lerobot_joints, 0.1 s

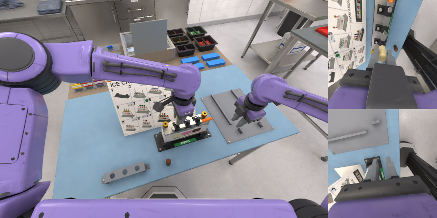R joints 125 76 50 122 -58 -96 -35, 420 -320 177, 0 0 -100, -96 -29 0, 23. L joints 118 7 69 98 -39 -85 33, 406 -59 227, 0 1 -100, -96 -29 0, 23. Torso joints 814. Base. Head 0 55. Camera 122 0 694, 58 0 -82, 0 -100 0
{"right_j1.pos": 124.5, "right_j2.pos": 75.9, "right_j3.pos": 49.6, "right_j4.pos": 121.7, "right_j5.pos": -57.5, "right_j6.pos": -96.0, "right_j7.pos": -35.1, "right_grip.pos": 25, "left_j1.pos": 118.1, "left_j2.pos": 6.7, "left_j3.pos": 69.0, "left_j4.pos": 97.9, "left_j5.pos": -38.7, "left_j6.pos": -84.6, "left_j7.pos": 33.0, "left_grip.pos": 25, "t1.pos": 814.2, "forward.pos": 0.0, "left.pos": 0.0, "turn_left.pos": 0.0, "pan.pos": 0.0, "tilt.pos": 54.9}

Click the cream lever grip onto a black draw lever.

{"right_j1.pos": 124.5, "right_j2.pos": 75.9, "right_j3.pos": 49.6, "right_j4.pos": 121.6, "right_j5.pos": -57.5, "right_j6.pos": -96.0, "right_j7.pos": -35.1, "right_grip.pos": 25, "left_j1.pos": 117.1, "left_j2.pos": 6.3, "left_j3.pos": 68.1, "left_j4.pos": 98.1, "left_j5.pos": -40.3, "left_j6.pos": -83.0, "left_j7.pos": 32.8, "left_grip.pos": 0, "t1.pos": 814.2, "forward.pos": 0.0, "left.pos": 0.0, "turn_left.pos": 0.0, "pan.pos": 0.1, "tilt.pos": 54.7}
